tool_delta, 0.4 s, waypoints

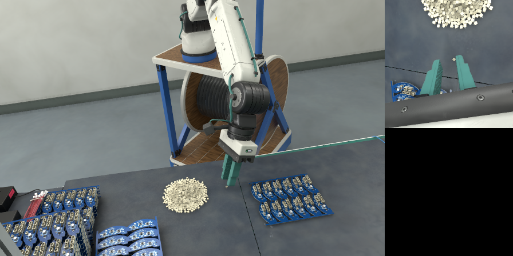R 44 564 587, -27 92 -27, -38 15 91, 24. Camera 601, -5 56 83, 100 10 0

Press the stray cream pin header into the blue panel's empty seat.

R502501500512512472500
